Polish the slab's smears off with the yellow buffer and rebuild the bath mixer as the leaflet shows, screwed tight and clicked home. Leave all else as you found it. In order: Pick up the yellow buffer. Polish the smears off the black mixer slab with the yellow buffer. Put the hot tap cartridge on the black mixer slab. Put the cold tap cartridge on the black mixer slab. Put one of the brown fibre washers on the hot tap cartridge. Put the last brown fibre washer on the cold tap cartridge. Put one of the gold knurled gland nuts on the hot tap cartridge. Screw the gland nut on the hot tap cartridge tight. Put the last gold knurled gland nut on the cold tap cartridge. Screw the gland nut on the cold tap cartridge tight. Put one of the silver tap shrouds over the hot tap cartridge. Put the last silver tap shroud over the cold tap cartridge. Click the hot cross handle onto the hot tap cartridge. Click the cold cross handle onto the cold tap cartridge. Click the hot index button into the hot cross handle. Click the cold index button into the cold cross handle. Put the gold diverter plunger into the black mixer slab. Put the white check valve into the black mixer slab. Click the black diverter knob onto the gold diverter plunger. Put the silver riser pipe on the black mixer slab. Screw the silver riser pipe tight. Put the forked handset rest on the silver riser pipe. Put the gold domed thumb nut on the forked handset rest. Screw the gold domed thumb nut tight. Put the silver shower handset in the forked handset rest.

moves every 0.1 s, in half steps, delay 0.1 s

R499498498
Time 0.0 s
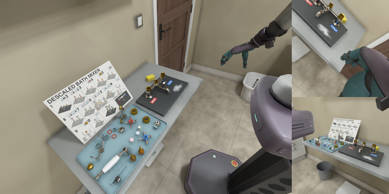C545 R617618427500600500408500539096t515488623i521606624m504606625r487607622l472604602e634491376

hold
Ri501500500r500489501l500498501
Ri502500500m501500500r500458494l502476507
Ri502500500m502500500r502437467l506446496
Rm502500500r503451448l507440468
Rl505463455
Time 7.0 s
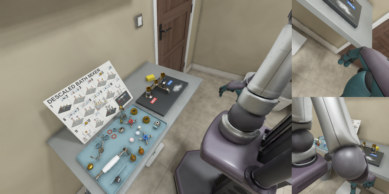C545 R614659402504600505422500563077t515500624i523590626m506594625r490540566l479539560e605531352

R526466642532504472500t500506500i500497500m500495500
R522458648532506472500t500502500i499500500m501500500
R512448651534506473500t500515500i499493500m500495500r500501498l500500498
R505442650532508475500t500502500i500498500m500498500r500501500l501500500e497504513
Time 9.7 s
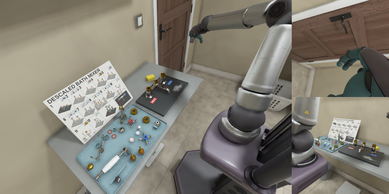C545 R576603490541580544444484582061t515509625i524585626m506585625r490541566l479539560e601536367

hold
R502498497
hold
R501498498
hold
R485492496498500503500
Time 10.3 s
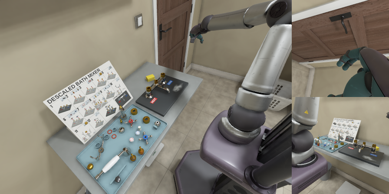C545 R577603490541580544444484581061t515509625i524585626m506585625r490541566l479539560e602535367

R442476493493500509500
R394458486486498515500
R362450476481494518500
R353448464477490520500e491514528
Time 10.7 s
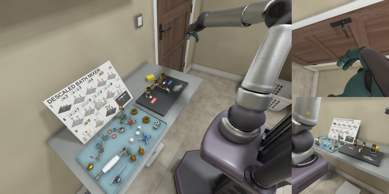C545 R566599488537584540445485582061t515509625i524585626m506585625r490541566l479539560e601536368

R354450453474488520500e491514528
R357452442473484522500e488514529
R360452432472482519500e485512526
R365454423471478518500
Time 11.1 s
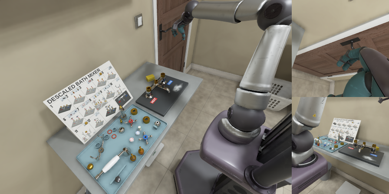C545 R541591480524593529440490580061t515509625i524585626m506585625r490541566l479539560e599538373

R371452415471476518500
R377450410471472518500
R385448403471470518500
R392456401471468518500e485514526
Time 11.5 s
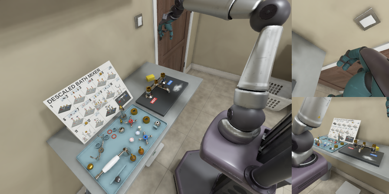C545 R518584466511598515430497571061t515509625i524585626m506585625r490541566l479539560e596540376

R406484406473470515500e490516525
R424526421479474511500e500518526
R454582449487484507500
R480622474494492505500
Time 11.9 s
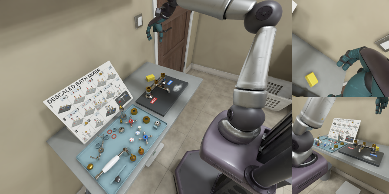C545 R502583451502600502419500559061t515509625i524585626m506585625r490541566l479539560e594542380

R496644492
R502642497
R502620497
R500596503500502500500e499518524
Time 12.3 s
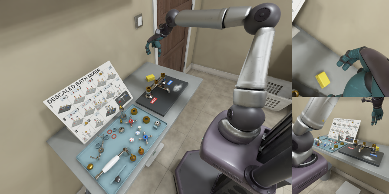C545 R500606449500600500418500557061t515509625i524585626m506585625r490541566l479539560e596544383

R491580518500510500500e480518525
R480580535500522500500e458522531
R469596557500534500500
R460610571502540501500
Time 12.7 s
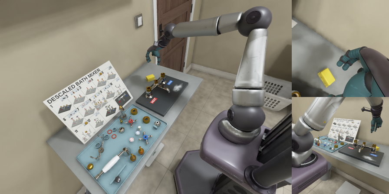C545 R498621453500600499422500563061t515509625i524585626m506585625r490541566l479539560e593547388

R458618577503544500500
R460614575503542500500
R465596561503536500500
R474570546502528501500
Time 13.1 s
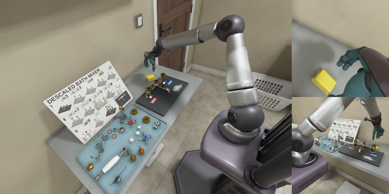C545 R491641465500600499440501580061t515509625i524585626m506585625r490541566l479539560e577554394

R488538526
R496516512
hold
hold
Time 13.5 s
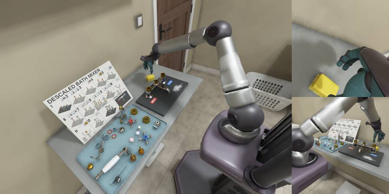C545 R489648470500600500448500585061t515509625i524585626m506585625r490541566l479539560e568559397

hold
R507524498501512498500
R510552497501522498500e464508495
R511572496500522500500
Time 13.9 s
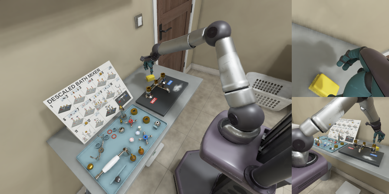C545 R489650470500600500451500587061t515509625i524585626m506585625r490541566l479539560e567559397

R508576496500516500500
R506562499
R502546497
R501526498
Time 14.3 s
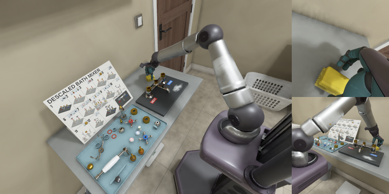C545 R490662470500600500458500591061t515509625i524585626m506585625r490541566l479539560e561562397

hold
hold
hold
Rt500505500i500496500m500495500
hold
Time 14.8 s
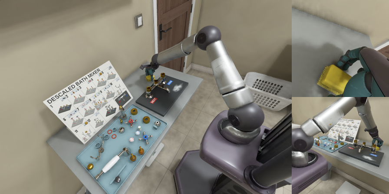C545 R490664470500600500459500591061t515509625i524585626m506585625r490541566l479539560e559563397

Rt500505500i500496500m500495500
Rt500504500i500495500m500495500
Rt500504500i500495500m500495500
Rt500504500i500495500m500495500
